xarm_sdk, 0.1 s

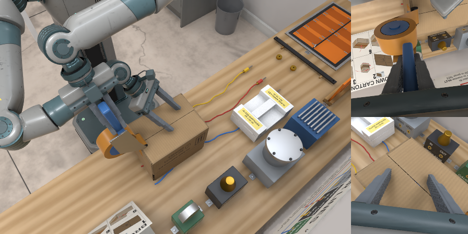R 598 9 205, 56 41 -72, 59 -81 0, 80. L 612 -193 390, 43 12 -90, 3 99 14, 22. Base. Camera 981 -294 1053, -39 32 -87, 61 79 2
right.set_servo_cartesian([598.1, 9.3, 205.1, 180.0, -43.8, 36.3])
right.set_gripper_position(529)
left.set_servo_cartesian([611.8, -193.3, 390.3, 170.8, 24.7, 174.4])
left.set_gripper_position(145)
base.move(0.0, 0.0, 0.0)

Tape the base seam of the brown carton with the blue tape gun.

right.set_servo_cartesian([597.8, 7.3, 199.5, 179.7, -42.9, 36.3])
left.set_servo_cartesian([611.2, -185.2, 381.3, 169.1, 24.5, 173.7])
left.set_gripper_position(0)
base.move(0.1, -0.2, 0.0)
